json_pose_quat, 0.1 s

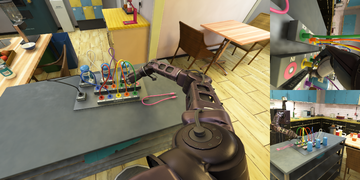R 565 -323 73, 70 12 -71, -18 98 -1, 11, tips 12 22 104, 13 57 105, 6 36 60, -9 35 53, -18 33 49. Base. Head -36 49. Camera 114 -49 583, 54 -38 -75, -58 -81 0
{"arm": {"position": [0.565, -0.323, 0.073], "rotation": [0.381, -0.083, 0.921, 0.030], "gripper": 0.011, "thumb": [0.012, 0.022, 0.104], "index": [0.013, 0.057, 0.105], "middle": [0.006, 0.036, 0.060], "ring": [-0.009, 0.035, 0.053], "little": [-0.018, 0.033, 0.049]}, "base": [0.000, 0.000, 0.000], "head": [-0.621, 0.851]}

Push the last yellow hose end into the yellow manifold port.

{"arm": {"position": [0.565, -0.323, 0.076], "rotation": [0.373, -0.083, 0.924, 0.031], "thumb": [0.012, 0.023, 0.104], "middle": [0.006, 0.036, 0.062], "ring": [-0.009, 0.034, 0.055], "little": [-0.018, 0.033, 0.050]}}
